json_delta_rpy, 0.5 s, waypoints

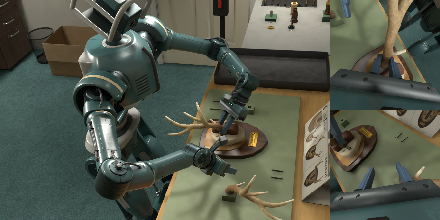R 431 -134 107, 37 58 -73, 84 -54 0, 60. L 379 49 120, -42 -38 -82, -74 66 8, 21. Base. Camera 629 -1127 1118, -30 75 -60, 95 30 -10

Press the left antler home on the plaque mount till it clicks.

{"right": {"position": {"x": -0.2, "y": -0.1, "z": 0.2}}, "left": {"position": {"x": 0.3, "y": 0.0, "z": -11.9}, "rotation": {"roll": -0.2, "pitch": 0.1, "yaw": 0.0}, "grip": 0.00}}
